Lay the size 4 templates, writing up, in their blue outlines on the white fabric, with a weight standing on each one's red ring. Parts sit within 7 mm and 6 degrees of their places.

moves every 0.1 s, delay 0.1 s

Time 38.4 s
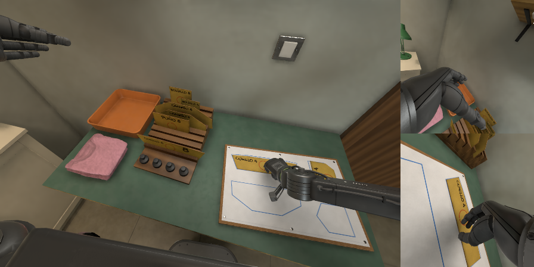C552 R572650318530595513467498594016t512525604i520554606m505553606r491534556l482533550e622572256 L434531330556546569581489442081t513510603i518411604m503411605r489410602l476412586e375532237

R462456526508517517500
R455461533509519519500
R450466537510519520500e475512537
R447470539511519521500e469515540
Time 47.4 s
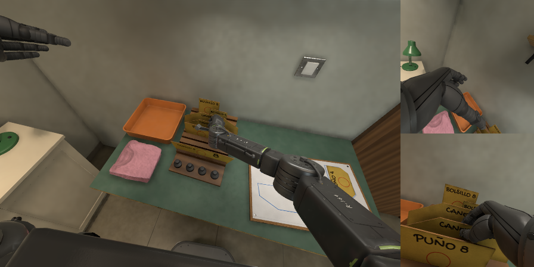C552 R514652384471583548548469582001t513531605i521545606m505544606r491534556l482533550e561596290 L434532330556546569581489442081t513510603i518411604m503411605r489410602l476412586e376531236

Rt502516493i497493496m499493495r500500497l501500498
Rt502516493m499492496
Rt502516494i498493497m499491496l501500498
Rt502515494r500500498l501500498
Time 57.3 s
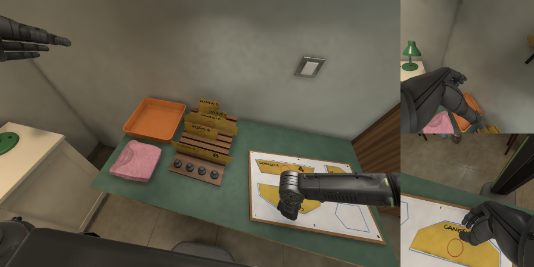C552 R591663291562570537469564430013t513527604i519553605m505553605r492534555l482533550e617570267 L434532330556546569581489442081t513510603i518411604m503411605r489410602l476412586e375532237

R480475535522532504500t500501500i500499500m500499500r500500501l501500500
R479478538522533505500t500503500i500499500m500498500r500500499l501500499e495495510
R478480540522533506500t499493502i500503501m500502501r500500501l500500501
R478481541521533507500m500502501
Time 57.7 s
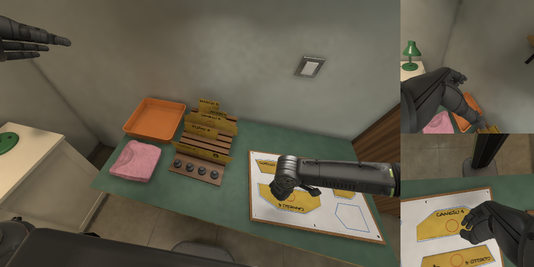C552 R584654303572564528445576466006t513532603i519550605m505550604r492534555l483533549e617568268 L434532330556546569581489442081t513510603i518411604m503411605r489410602l476412586e375532237

R478481541521533509500
R478482541520533511500
R479483541520533512500
R479483541519532514500
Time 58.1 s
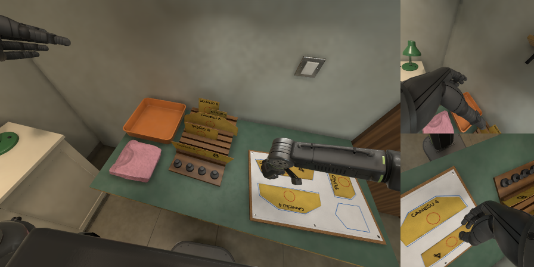C552 R577648318573566514432573510013t512527604i519552605m505552605r492534555l482533550e614568272 L434532330556546569581489442081t513510603i518411604m503411605r489410602l476412586e376532237

R479484541518532515500
R479484541518532516500
R479485542517532518500
R480485541516531519500e490505509
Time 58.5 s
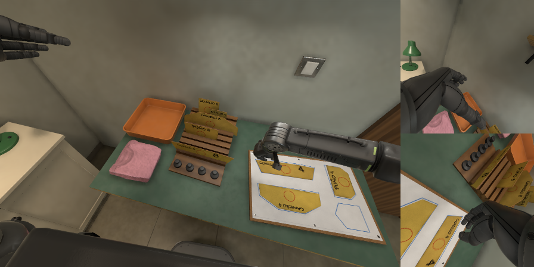C552 R569642332564577502433554551013t512526604i519552605m505552605r492534555l482533550e611569276 L434532330556546569581489442081t513510603i518411604m503411605r489410602l476412586e376532237

R480486541516530521500e490505509
R480486541515530521500
R480487541514530523500
R480487540513529524500
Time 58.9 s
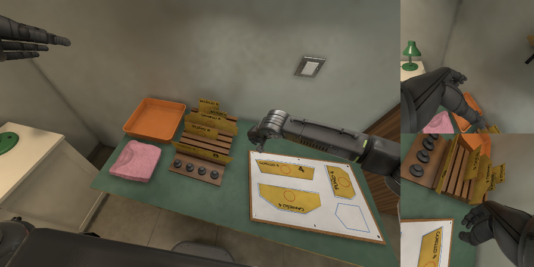C552 R561638347543590496448528581013t512526604i519552605m505552605r492534555l482533550e607571279 L434532330556546569581489442081t513510603i518411604m503411605r489410602l476412586e376532237

R481488540513528526500
R481489540512528526500
R481490540512527528500
R481491539511526528500
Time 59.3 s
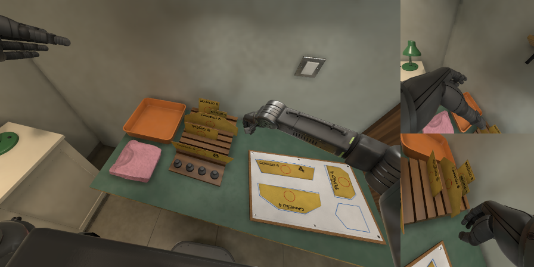C552 R553634361513599500475503597013t512526604i519552605m505552605r492534555l482533550e603576281 L434532330556546569581489442081t513510603i518411604m503411605r489410602l476412586e376532237

R480492539510525530500
R480493539509524531500
R479495539508523532500
R479498538508522532500e470520508
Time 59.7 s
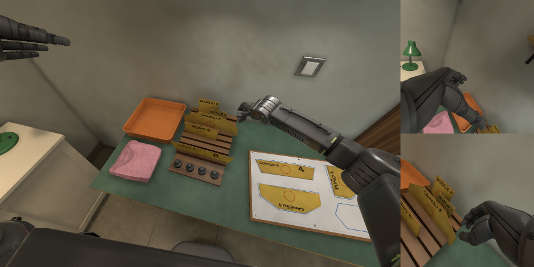C552 R545631376478597512507489599014t512526604i519552605m505552605r492534555l482533550e596582284 L434532330556546569581489442081t513510603i518411604m503411605r489410602l476412586e376532237

R479501536507521532500e467519508
R479503533507519530500e465518508
R483504525505515525500
R488504517504511518500
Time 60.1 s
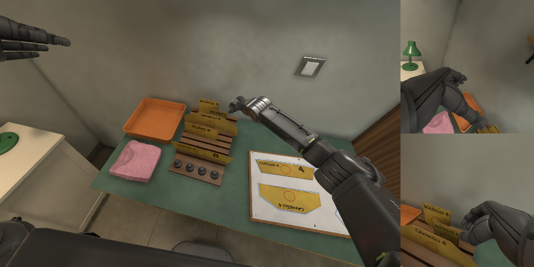C552 R536631389449582528535490593014t512526604i519552605m505552605r492534555l482533550e585589287 L434532330556546569581489442081t513510603i518411604m503411605r489410602l476412586e376531236

R494502508502506510500
R498501503
R500500500501501501500
R501500499
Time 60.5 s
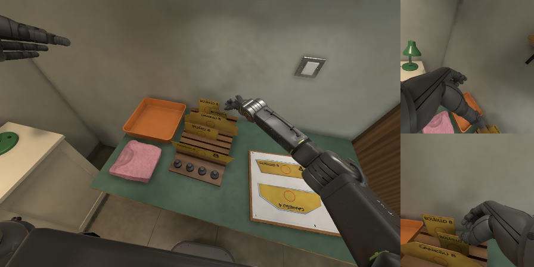C552 R533631393442574533542493590014t512526604i519552605m505552605r492534555l482533550e579591288 L434532330556546569581489442081t513510603i518411604m503411605r489410602l476412586e376532236

hold
R500501499
R498507500
R496515502
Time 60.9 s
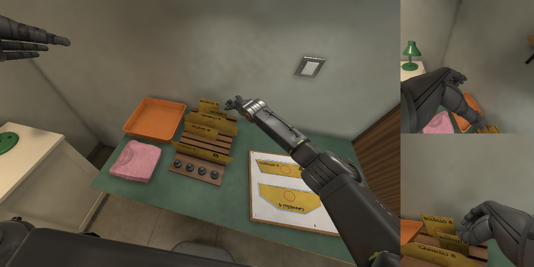C552 R533632393442574534543493590014t512526604i519552605m505552605r492534555l482533550e579592288 L434532330556546569581489442081t513510603i518411604m503411605r489410602l476412586e376532236

R494522503
R494525504501500500500
R494523503
R495519501t500502500i500497500m500497500
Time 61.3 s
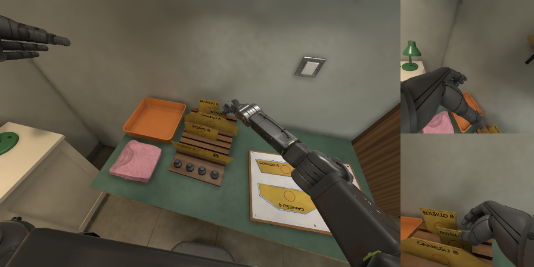C552 R531639395442574534542492590014t512526604i519552605m505552605r492534555l482533550e573593289 L434532330556546569581489442081t513510603i518411604m503411605r489410602l476412586e376532236

R496515500t500504500i500495500m500495500
R497512499i500495500m500495500
Rt500504500i500494500m500495500
Rt500504500i500494500m500495500
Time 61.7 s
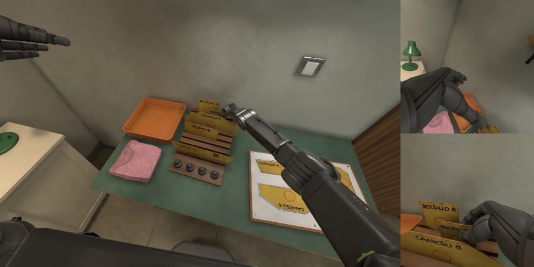C552 R529645395442574534542492590005t512530604i520548606m505548605r492534555l482533550e567594290 L434532330556546569581489442081t513510603i518411604m503411605r489410602l476412586e376532236

R500499497i500494500m500495500
R500498497t500504500
Rt501504498i499496498m500498498
Rt502514494i498494497m499495496r500500498l500500498
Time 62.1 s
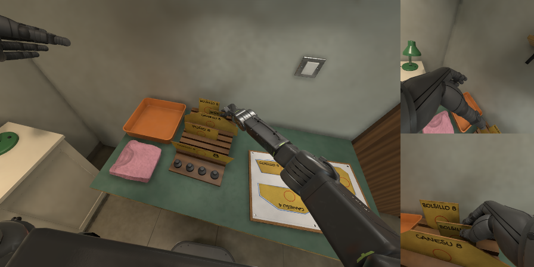C552 R529645395442574534543492590000t512531605i520542606m505544606r492534555l482533550e567594290 L434532330556546569581489442081t513510603i518411604m503411605r489410602l476412586e376532236

Rt503523489i498491495m499491494l501500498
Rt504525489i498492496r500500497
Ri498491496m500492496l501501498
Rt504525489i497492496r500500498
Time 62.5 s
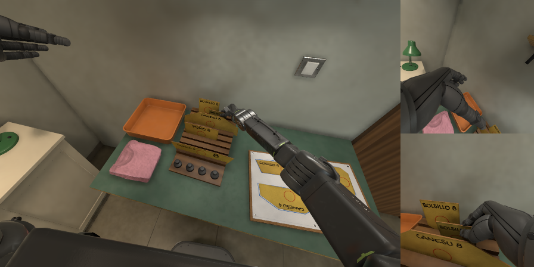C552 R529645395442574534543492590000t512532604i520540605m505542604r492534553l483533548e567594290 L434532330556546569581489442081t513510603i518411604m503411605r489410602l476412586e376532236

Rt503524489r500500498l500500498
R501498498r500500498l500500498
R501498498t503523489i496489495m497491495r500500498
hold
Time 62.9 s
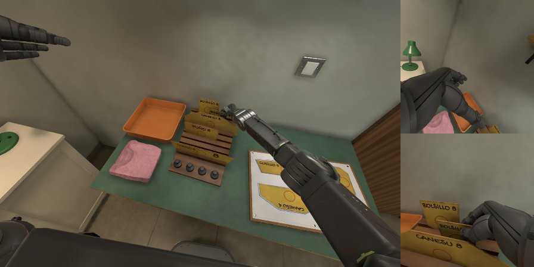C552 R529645395442574534543492590000t513533604i520542605m507543605r492534550l482534545e567594290 L434532330556546569581489442081t513510603i518411604m503411605r489410602l476412586e376532236

Rr500500498l500500498
R501499498
hold
Rr499501499l500501499
R501496498
R501492498
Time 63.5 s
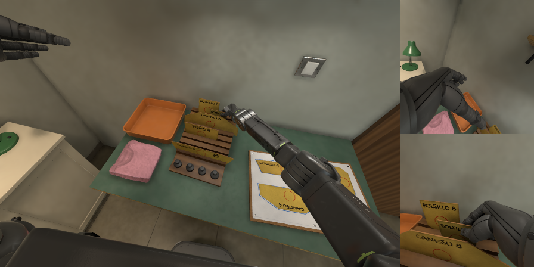C552 R529645395442574534543492590000t511534604i518542606m502543605r492534548l482534543e567594290 L434532330556546569581489442081t513510603i518411604m503411605r489410602l476412586e376532236

R501483497
R501473496r500501499
R500461496
R500450496e523487501
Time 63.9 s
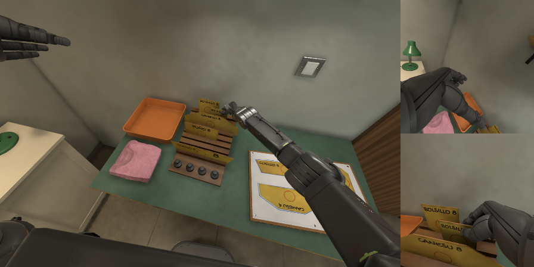C552 R529640395442574534543492590000t511534604i518543606m502543605r491535547l482535543e571594289 L434532330556546569581489442081t513510603i518411604m503411605r489410602l476412586e376532236

R500444495
R502442493499500501500
R509448488497502502500t503522490r500501500
R520457480495504505500
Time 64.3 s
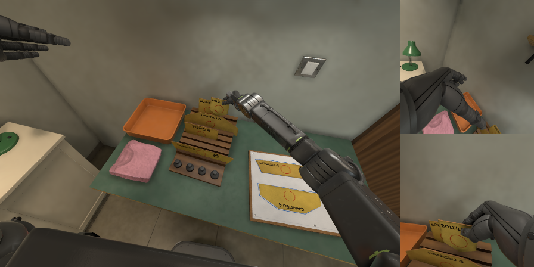C552 R529623393442574534543492590000t512534604i518543606m502543605r491535547l482535543e579590289 L434532330556546569580489442081t513510603i518411604m503411605r489410602l476412586e376532236

R534472469492507508500
R547486459490509511500e548500471
R555498453488511513500e550502463
R558506451487512514500e549502458
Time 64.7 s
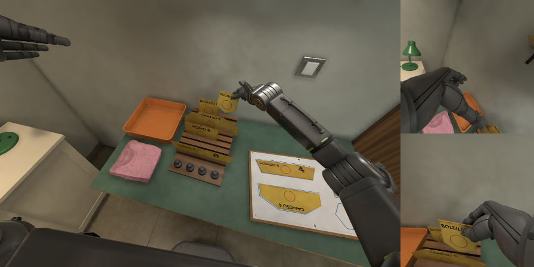C552 R539611384439572533550502586000t511534604i518543606m502543605r492536547l482535543e591588283 L434532330556546569580489442081t513510603i518411604m503411605r489410602l476412586e376532236

R558511451487513514500e545501455
R558514451487514513500
R558515450487514512500
R557517450487514512500
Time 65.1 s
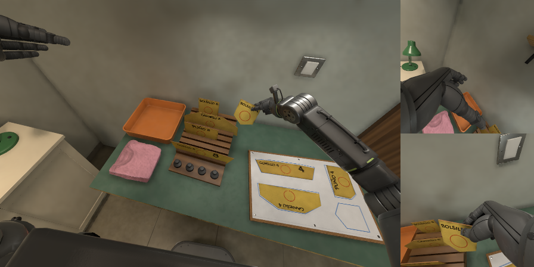C552 R558613368433566534561523576000t511534604i518543606m502542605r492536547l482535543e607589268 L434531330556546569580489442081t513510603i518411604m503411605r489410602l476412586e375532237

R557518450487514512500
R557519451487515511500t502522490i498487494
R557519451487516510500
R557520451487516510500e524471454
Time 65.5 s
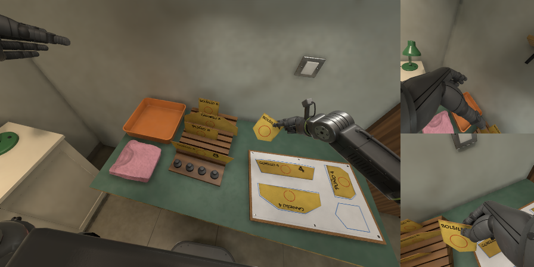C552 R577619351430562536568542559000t511534604i518543606m502543605r492536547l482535543e619585250 L434531330556546569580489442081t513510603i518411604m503411605r489410602l476412586e375532237

R556520451488517510500e521467456
R557521451488517510500e518463460
R556521451488517509500
R556522451488517508500
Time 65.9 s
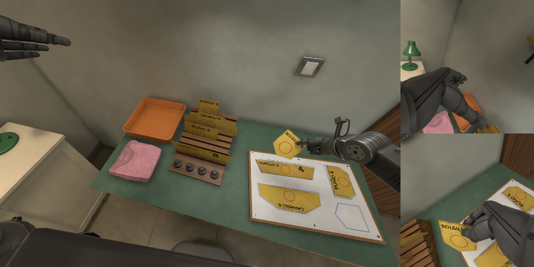C552 R597627335431559542572558538000t511533604i517542605m502543605r492536547l482535543e627575234 L434532330556546569580489442081t513510603i518411604m503411605r489410602l476412586e375532237

R555522452488518507500
R554523452489518507500
R554523452489519506500
R554524452489519506500
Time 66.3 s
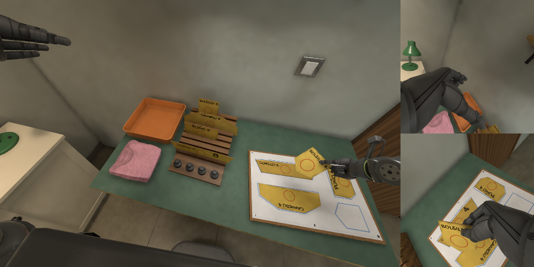C552 R616634318435558548571569514000t511533604i517542605m502543605r492536547l482535543e629562225 L434532330556546569580489442081t513510603i518411604m503411605r489410602l476412586e375532237

R553525452489519505500
R552527453489519505500
R551529454490519504500
R550532455490519504500
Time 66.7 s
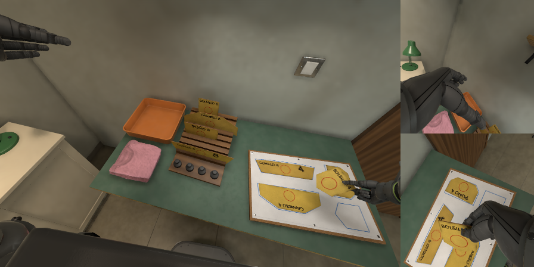C552 R635643302442560555566574488000t511533604i517542605m502543605r492536547l482535543e630555221 L434532330556546569580489442081t513510603i518411604m503411605r489410602l476412586e375532237

R547535457490519503500
R543538461490519502500
R535536467491517502500
R526529475493514501500t502522489
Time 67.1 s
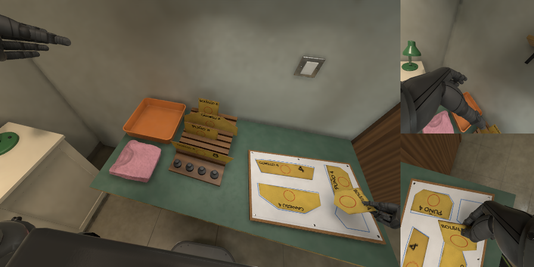C552 R652656288452564560557574466000t511533604i517542605m502543605r492536547l482535543e630560221 L434531330556546569580489442081t513510603i518411604m503411605r489410602l476412586e375532238

R516519484496509500500
hold
hold
hold
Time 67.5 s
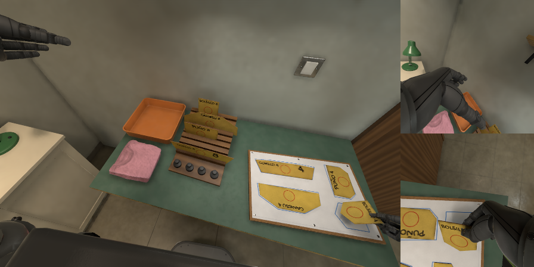C552 R659664281459567561551573454000t510533604i517542605m502543605r492536547l482535543e628566222 L434531330556546569581489442081t513510603i518411604m503411605r489410602l476412586e375532238

hold
hold
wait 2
R498500500
hold
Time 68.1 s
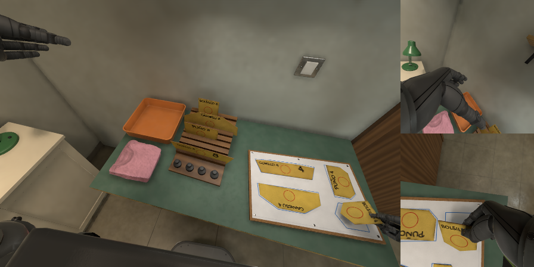C552 R660664281459568561551572454000t510533604i517542605m502543605r492536547l482535543e629566222 L434532330556546569581489442081t513510603i518411604m503411605r489410602l476412586e375532238

hold
hold
R499506499501501501500
R499512499502501502500
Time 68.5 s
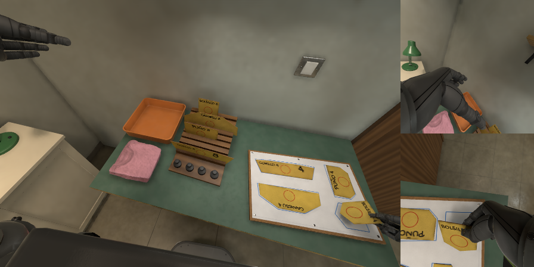C552 R659664281459568561551572454000t510533604i517542605m502543605r492536547l482535543e629566222 L434532330556546569581489442081t513510603i518411604m503411605r489410602l476412586e375532238

R499515499
R499512499502501501500t501517493i499489495m502493496
R499508499t500506498i500497499m501498499
Rt500499500i500501500m499500500
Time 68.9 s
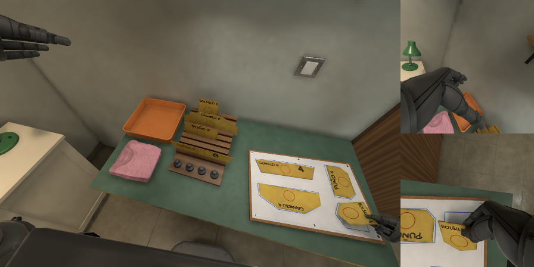C552 R659669281459565563549575455000t510533604i517542605m503543605r492536547l482535543e628571223 L434531330556546569581489442081t513510603i518411604m503411605r489410602l476412586e375532237

Rt500499500i500502500m499501500
Rt500499500i500502500m499502500
Rt500498500i500502500m499503500
Rt501495500i500507500m499506500r500499501l500500501
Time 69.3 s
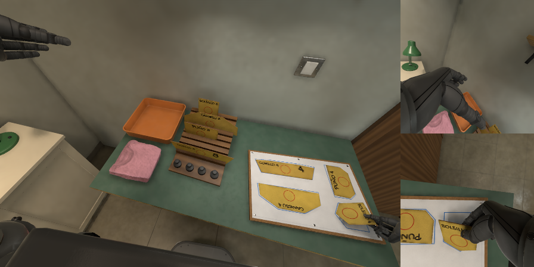C552 R659670281459565564549575455001t510531604i517545606m502545605r492536547l482535543e627572223 L434532330556546569581489442081t513510603i518411604m503411605r489410602l476412586e375532238

Rt502494500i501508500m501507500r500500503l501498502
Rt502496500i502507500r500499503l500498504
Rr500498504l500499503
R500500499i502501500m502501500r500499505l500500502
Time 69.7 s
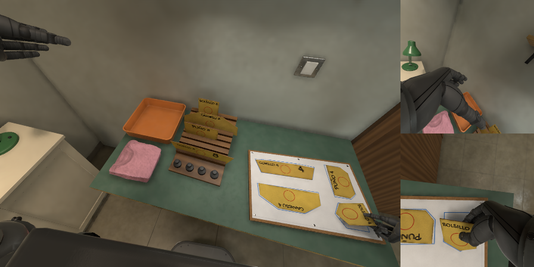C552 R659670281459565564549575455014t512526604i518553605m503552605r492535550l482533546e627572223 L434532330556546569581489442081t513510603i518411604m503411605r489410602l476412586e375532238

R502504498r500499504l500500501
R504509496r500500503l500500501
R508514495m501501501l500500501
R511515494r500500501l501500501
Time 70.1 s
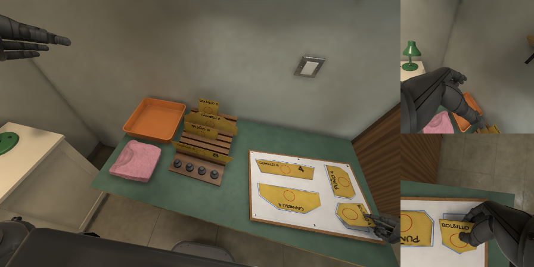C552 R660671280459565564549575455015t512525604i520553606m504552605r492534555l482533547e627574223 L434532330556546569581489442081t513510603i518411604m503411605r489410602l476412586e375532238

R514511494m501500500l501500501
R515505495l500500501
R514501496l500500502
R511499498
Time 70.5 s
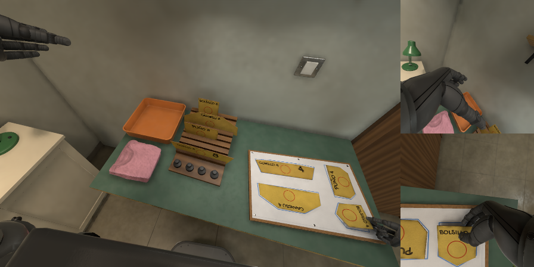C552 R665675279459565564549575455015t512525604i520553606m505553605r492534555l482533549e625580226 L434531330556546569581489442081t513510603i518411604m503411605r489410602l476412586e375532237

R507499498
hold
hold
hold
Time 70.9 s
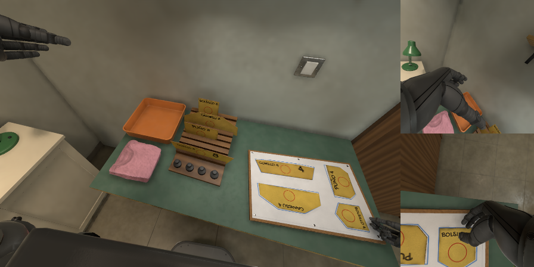C552 R667675278459565564549575455015t512525604i520553606m506553605r492534555l482533550e624583227 L434532330556546569581489442081t513510603i518411604m503411605r489410602l476412586e375532237

R501494499
R502489499500499499500
R500481500501495498500
R494477502502490498500t501497501i500503500m500504500
R482476505504481497500t501491501i500509500m500509500
